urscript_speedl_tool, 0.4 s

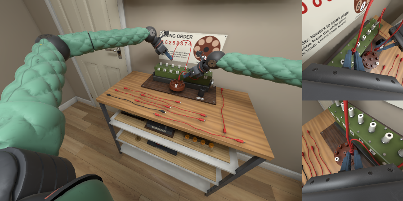R 234 336 668, -43 70 57, 80 0 60, 10. L 139 258 796, 71 70 7, 9 0 -100, 9. Base. Camera 1304, 0 64 77, 100 0 0

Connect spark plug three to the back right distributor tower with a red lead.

speedl(in_tool([-0.001, 0.002, 0.030, -0.01, 0.11, 0.02]), a=5) # right
rq_move(255) # right
speedl(in_tool([0.003, -0.003, 0.033, 0.02, 0.10, -0.03]), a=5) # left
rq_move(255) # left
set_base([0.000, 0.000, 0.000])
